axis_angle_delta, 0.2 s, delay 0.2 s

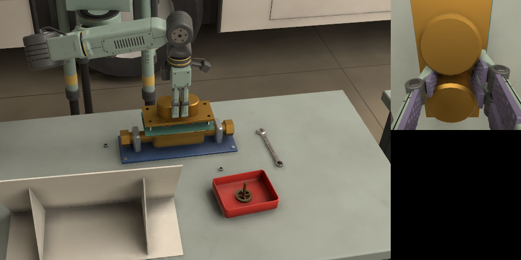R 558 248 150, 0 0 -100, 99 17 0, 40. Base. Camera 1814 242 1130, -76 3 -65, 2 100 3

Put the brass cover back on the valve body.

position: 0.0 0.0 -1.1; gripper: 0.0
base: 0.0 0.0 0.0
